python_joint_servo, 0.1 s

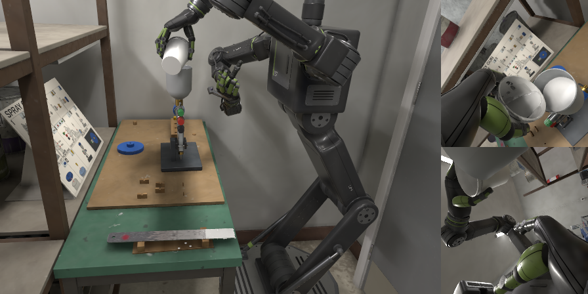R joints 64 54 -124 131 54 71 131, 246 -76 346, -21 31 93, 63 77 -12, 96, tips 15 -12 123, 23 105 124, 6 107 125, -10 40 66, -21 39 59. L joints 118 9 -87 100 81 -91 75, 427 -62 385, 3 13 -99, -97 25 1, 67, tips 15 -9 124, 20 -92 126, 4 -91 125, -12 -90 122, -27 -86 109. Torso joints 455. Base. Camera 477 998 534, -17 -90 -40, -98 17 4
right.servo_j([1.113, 0.935, -2.158, 2.278, 0.947, 1.231, 2.287])
right.gripper.move(0.096)
right.move_thumb(0.015, -0.012, 0.123)
right.move_index(0.023, 0.105, 0.124)
right.move_middle(0.006, 0.107, 0.125)
right.move_ring(-0.010, 0.040, 0.066)
right.move_little(-0.021, 0.039, 0.059)
left.servo_j([2.056, 0.151, -1.515, 1.751, 1.414, -1.586, 1.305])
left.gripper.move(0.067)
left.move_thumb(0.015, -0.009, 0.124)
left.move_index(0.020, -0.092, 0.126)
left.move_middle(0.004, -0.091, 0.125)
left.move_ring(-0.012, -0.090, 0.122)
left.move_little(-0.027, -0.086, 0.109)
torso.move(0.455)
base.move(0.000, 0.000, 0.000)

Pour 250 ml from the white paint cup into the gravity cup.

right.move_index(0.024, 0.105, 0.124)
right.move_middle(0.005, 0.107, 0.125)
right.move_little(-0.022, 0.039, 0.059)
left.servo_j([2.046, 0.166, -1.507, 1.751, 1.417, -1.574, 1.303])
left.gripper.move(0.052)
left.move_thumb(0.017, -0.043, 0.117)
left.move_index(0.020, -0.076, 0.126)
left.move_middle(0.004, -0.077, 0.124)
left.move_ring(-0.012, -0.087, 0.122)
